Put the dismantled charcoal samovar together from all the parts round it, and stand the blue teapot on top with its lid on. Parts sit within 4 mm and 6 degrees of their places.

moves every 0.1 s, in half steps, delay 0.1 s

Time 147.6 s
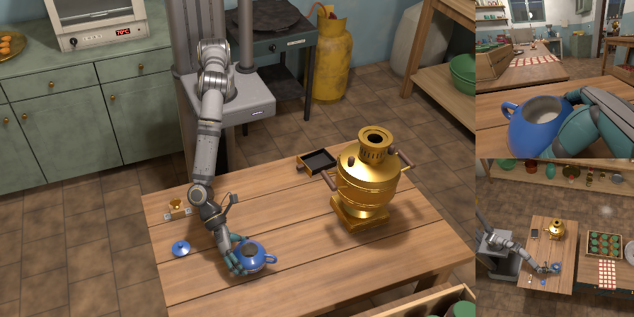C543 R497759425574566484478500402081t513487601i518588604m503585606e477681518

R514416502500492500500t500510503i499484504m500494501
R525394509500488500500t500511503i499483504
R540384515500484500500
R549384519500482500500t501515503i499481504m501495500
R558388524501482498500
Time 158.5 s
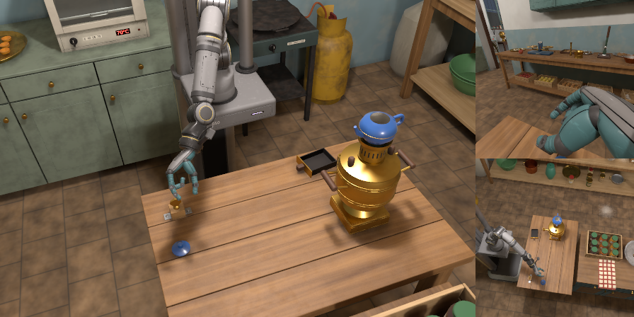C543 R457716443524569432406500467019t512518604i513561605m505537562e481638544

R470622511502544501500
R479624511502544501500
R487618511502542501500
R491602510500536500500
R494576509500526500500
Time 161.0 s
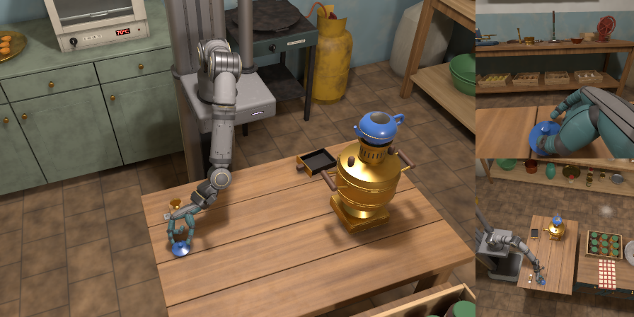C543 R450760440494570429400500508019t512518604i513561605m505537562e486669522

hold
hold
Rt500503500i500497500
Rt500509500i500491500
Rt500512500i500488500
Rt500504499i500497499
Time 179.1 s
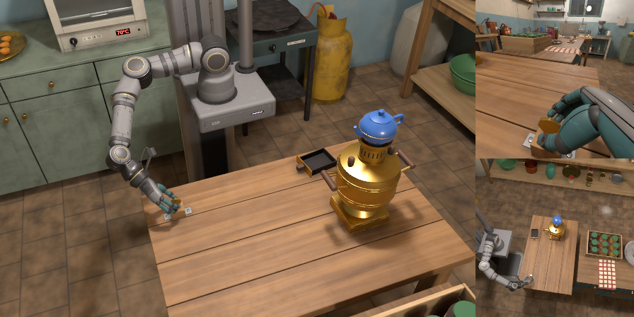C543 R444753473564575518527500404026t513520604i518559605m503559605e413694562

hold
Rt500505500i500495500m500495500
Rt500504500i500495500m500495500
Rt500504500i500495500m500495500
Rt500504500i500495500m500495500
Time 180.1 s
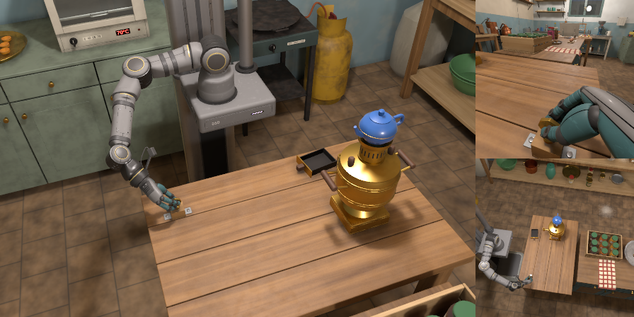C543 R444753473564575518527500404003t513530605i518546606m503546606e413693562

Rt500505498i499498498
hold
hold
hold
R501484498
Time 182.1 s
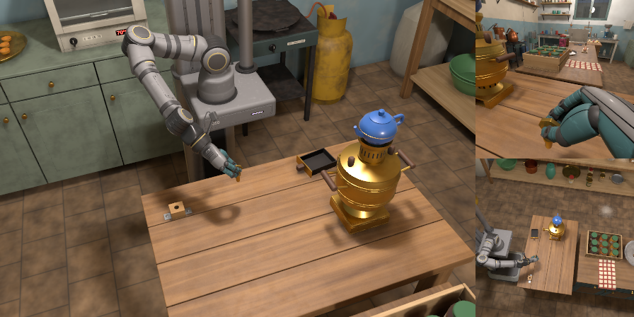C543 R498726482564575519528500404003t513531604i518546605m504547605e421663559

R630474526
R632478526
R631482528
R631486528
R631490530
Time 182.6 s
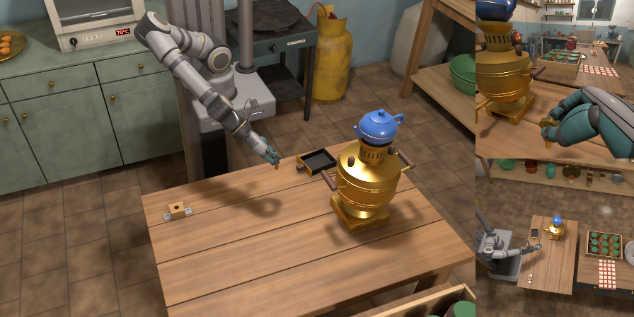C543 R527722488564574519528500404003t513531604i518546605m504547605e438649549

R631490530
R631492530
R631494530
R630496532
R626496531
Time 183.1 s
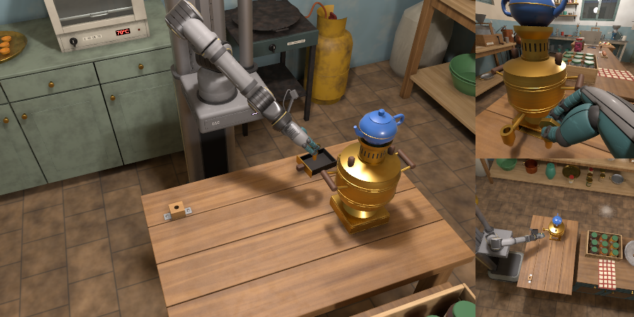C543 R557720495564574519528500404003t513531604i518546605m504547605e464640543

R609496527t502504499
R585498522
R550498513
hold
hold
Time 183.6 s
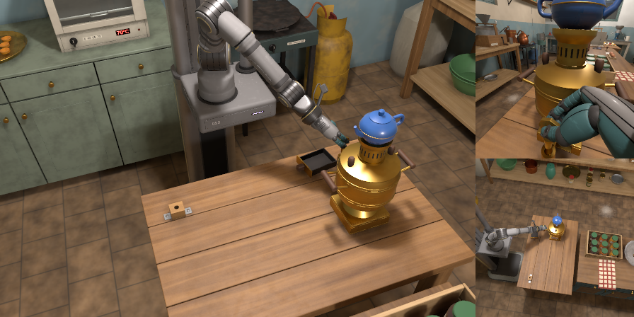C543 R574720500564574519528500404003t514531605i518546605m504547605e481638544

hold
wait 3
R496500499
hold
hold
hold
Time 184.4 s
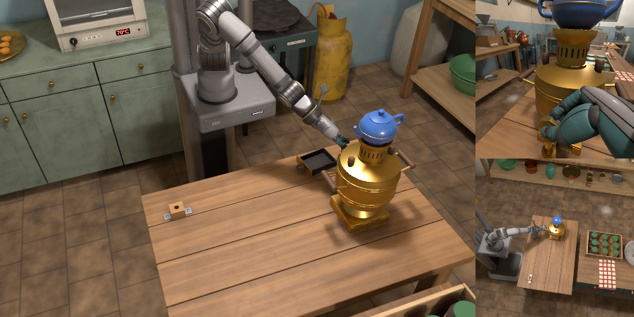C543 R574720500564574519528500404003t514531605i518546605m504547605e480638544

R500502500499496502500
R500506500499494504500
R502508501498492506500
R502510501498492506500
R500506500t500504499
hold
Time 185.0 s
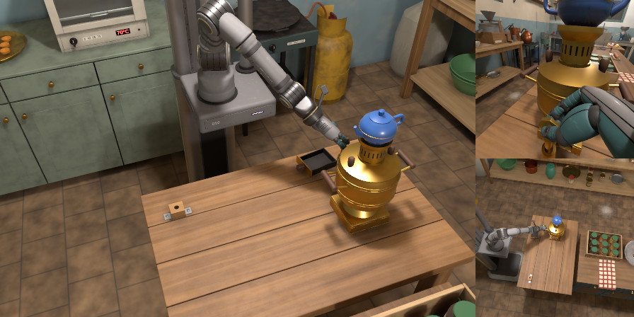C543 R574722500561577521532500405003t514531605i518546605m504547605e481639543

hold
hold
R498508499
R498518499
R498528499
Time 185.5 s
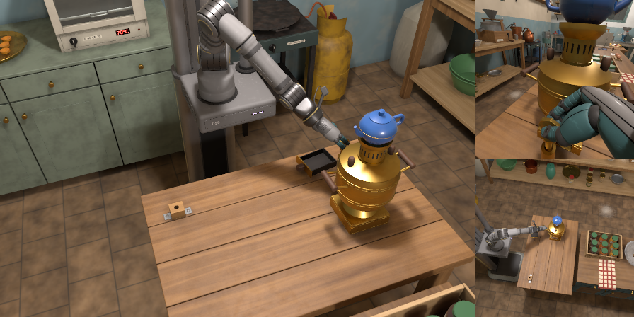C543 R574724500560577521533500405003t513531605i518546605m504547605e481640542

R498530499
R498530499
R500526500
R500518500
hold
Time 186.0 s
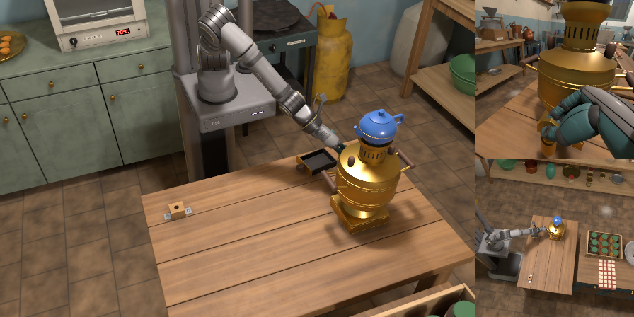C543 R574730500560577521533500405003t513531605i518546605m504547605e482643538

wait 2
Rt500502500i500499500
Rt500499500i500499500m500499500
Ri500501500m500501500
Rt500498500i500502500m500502500
Rt500498500i500503500m500503500
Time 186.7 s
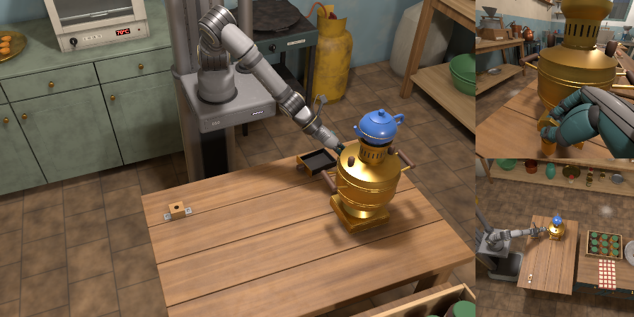C543 R574730500560577521533500405005t513530605i518548606m504548605e482643538

Rt500497500i500503500m500503500
Rt500492500i500509500m500509500
hold
hold
hold
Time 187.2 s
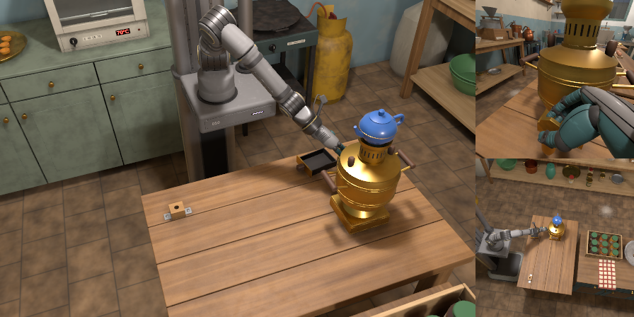C543 R574730500560577521533500405022t513522605i518557606m504557605e482643538

hold
hold
R493490496
R483476493
R470460496
R461448506
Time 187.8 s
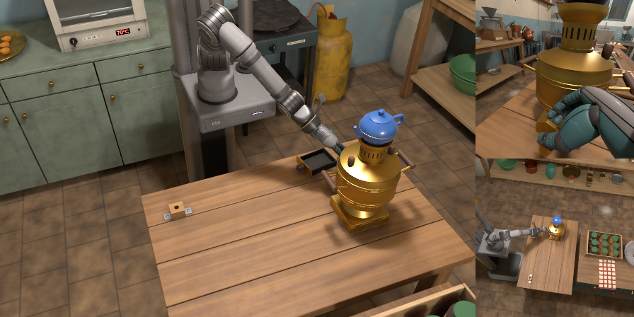C543 R572727499561577521532500405024t513521605i518557606m504557605e479641540

R458448518
R462456527
R473472526
hold
hold
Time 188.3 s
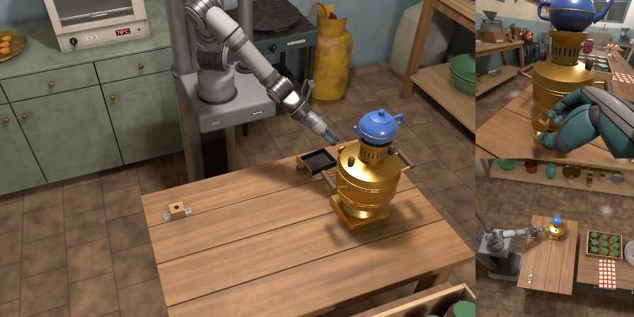C543 R564718504560577521532500405024t513521605i518557606m504557605e472635548

hold
hold
R481506509501498498500t500498500i500502500m500502500
R463516521501496496500t500493500i500507500m500507500
R448540534502494494500t500487500i500512500m500513500
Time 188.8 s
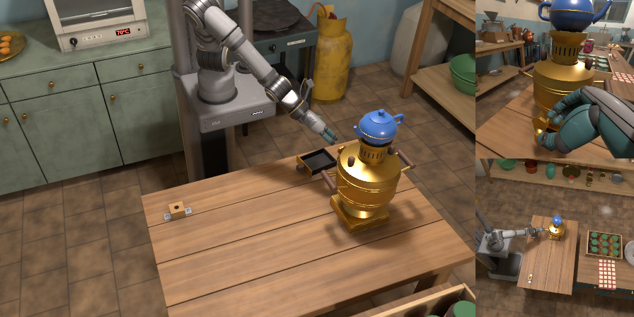C543 R562720506561576522533500406028t513519605i518560606m504560605e469636548

R450562541502492494500t500483500i500516500m500516500
R461584546503490495500t500482500i500518500m500518500e456552447
R474596545504488493500t500482499i500518499m500518499e469566436
R487600542504488493500t500482497i500517497m500518498e484578428
R496598538504490493500t500485495i500514495m500515496e492584430
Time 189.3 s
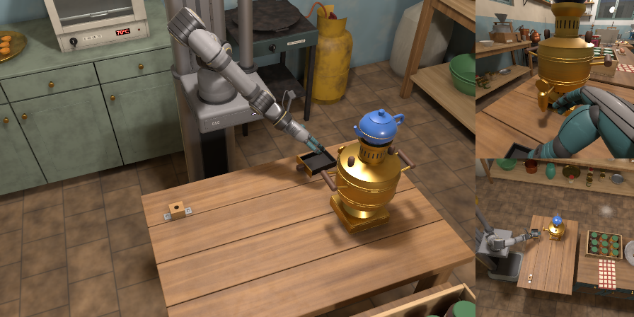C543 R554737515563573528540500409080t513494604i518586605m504586605e459648536

R502582532503492497500t500490496e501576442
R506562524501494496500e505560458
R505534514e506534477
R502514507e504514491
Re502502499
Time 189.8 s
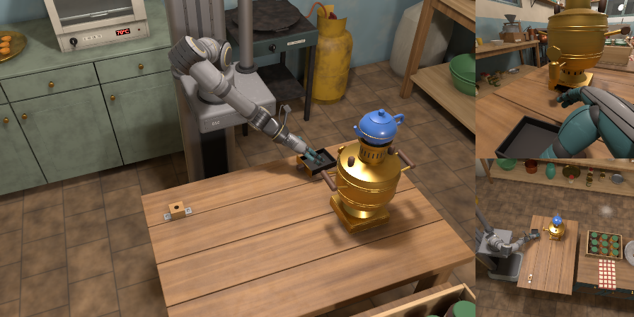C543 R555750520564570531544500410081t513484600i518595601m504595602e460660527

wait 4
R501498498
hold
hold
hold
R502518501
R506538502
R508554502
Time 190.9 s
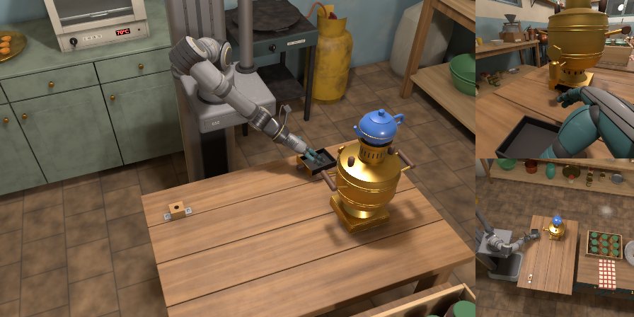C543 R555751521564570531544500410081t513484600i518595601m504595602e461662525

R508558502
R503552503499500502500
R499542502
R498526499
hold
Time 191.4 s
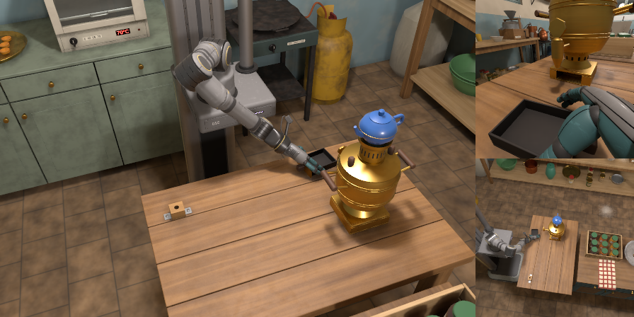C543 R556763521563571531544500410081t513484600i518595601m504595602e464672521

hold
hold
Rt500503502i500497502m500498502
Rt500508504i500492504m500492504
Rt500512504i500488504m500488503
Rt500513503i500487503m500488502
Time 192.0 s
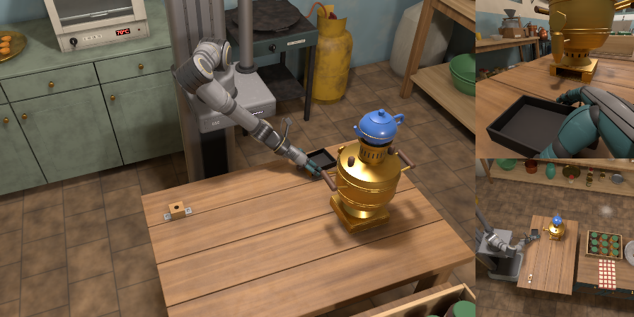C543 R556764521563571531544500410081t513488603i518590604m504592604e464672521

Rt500499500m499501500
Rt500508502i500493502m499498501
Rt500523503i499486503m499493501
Rt501539502i499479502m500488501
Rt500537502i499476502
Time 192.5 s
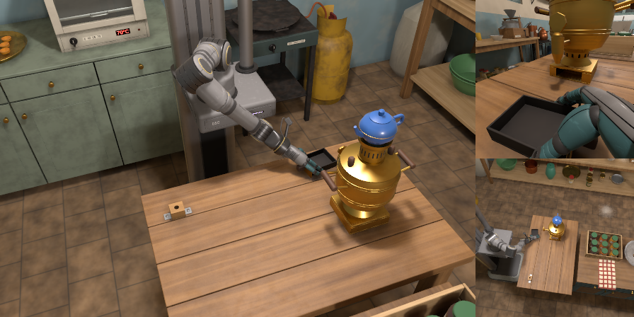C543 R556763521563571531544500410079t514492604i518585605m504585605e464672521

R501502498t499534501i499474501m500490500
Rt499531501m499489501
hold
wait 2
R499488498502504501500
R497474497502510501500t498533501m500491500
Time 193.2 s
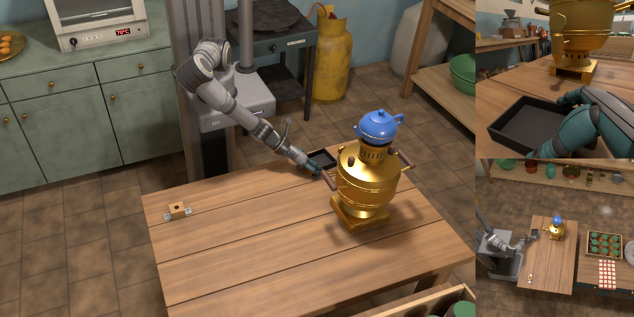C543 R556763521563571531544500410074t514496605i518582606m504583606e464671521

R491466494499522502500
R484470490499532504500
R479474486498540506500
R477478486498544508500
R477480484498546508500t503532501m500490500
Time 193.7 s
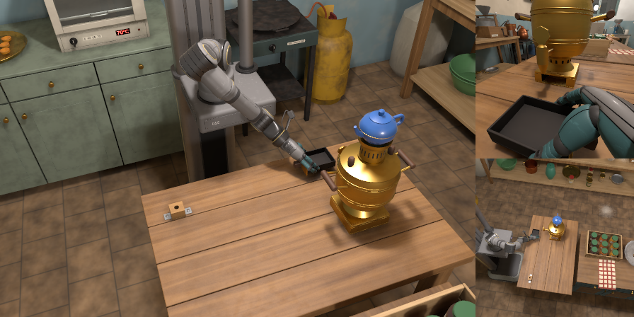C543 R553757518566573514521501402074t510496605i518582606m504583606e469661524

R479482484500546508500
R485484479500546508500
R490484477500546508500e533488507
R500490475502546509500
R512496476502546507500t504532501
